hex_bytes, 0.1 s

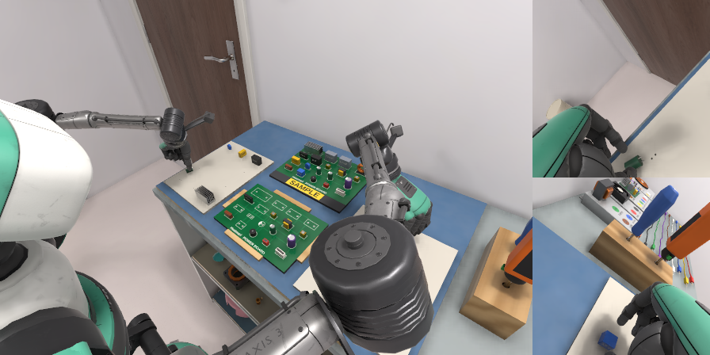R 254 492 382, 0 100 0, 72 0 -69, 21, tips 15 21 124, 15 71 125, 7 44 74, -10 40 66, -21 39 59. L -308 498 686, 0 100 0, 55 0 -84, 10, tips 15 -29 124, 16 -64 125, 6 -44 74, -9 -41 66, -21 -39 59. Base. Camera 551, -6 64 76, 100 10 0

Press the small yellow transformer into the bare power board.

800800800800800800C7380080080080080080080080080080080080080080080080080581B7FF7FC81CE5B800800800800800800800800800800800800800800800800800800
